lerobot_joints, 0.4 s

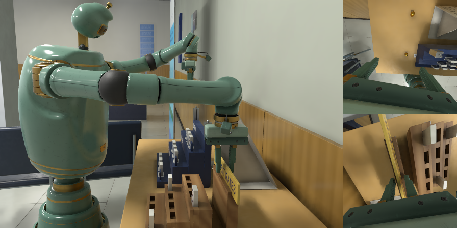R joints 99 37 -94 61 -121 104 -109, 622 -317 147, 0 1 -100, -98 -18 0, 25. L joints 115 61 -83 98 155 -141 94, 477 352 323, 0 0 -100, 0 -100 0, 110. Torso joints 282. Base. Camera 580 -1152 441, -13 98 -17, 99 13 1
{"right_j1.pos": 98.8, "right_j2.pos": 37.2, "right_j3.pos": -93.6, "right_j4.pos": 61.0, "right_j5.pos": -120.8, "right_j6.pos": 103.7, "right_j7.pos": -109.1, "right_grip.pos": 23, "left_j1.pos": 115.0, "left_j2.pos": 61.1, "left_j3.pos": -82.7, "left_j4.pos": 98.1, "left_j5.pos": 155.4, "left_j6.pos": -140.9, "left_j7.pos": 94.0, "left_grip.pos": 100, "t1.pos": 282.0, "forward.pos": 0.0, "left.pos": 0.0, "turn_left.pos": 0.0}

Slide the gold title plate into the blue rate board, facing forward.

{"right_j1.pos": 99.5, "right_j2.pos": 37.1, "right_j3.pos": -93.8, "right_j4.pos": 60.9, "right_j5.pos": -120.8, "right_j6.pos": 104.3, "right_j7.pos": -109.4, "right_grip.pos": 0, "left_j1.pos": 115.0, "left_j2.pos": 61.1, "left_j3.pos": -82.7, "left_j4.pos": 98.1, "left_j5.pos": 155.4, "left_j6.pos": -140.9, "left_j7.pos": 94.0, "left_grip.pos": 100, "t1.pos": 282.0, "forward.pos": 0.2, "left.pos": 0.2, "turn_left.pos": 0.0}
